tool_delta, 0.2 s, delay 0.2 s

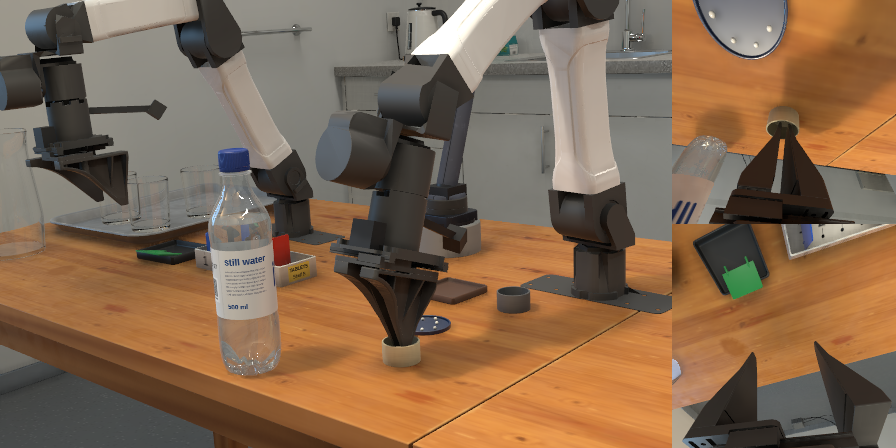R -344 224 1313, 4 100 -2, 65 -4 -76, 75. L 49 326 912, -23 94 -24, 72 0 -70, 8. Camera 1092, -1 21 98, 100 7 0

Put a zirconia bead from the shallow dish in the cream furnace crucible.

R500500500 L477500445502519500532
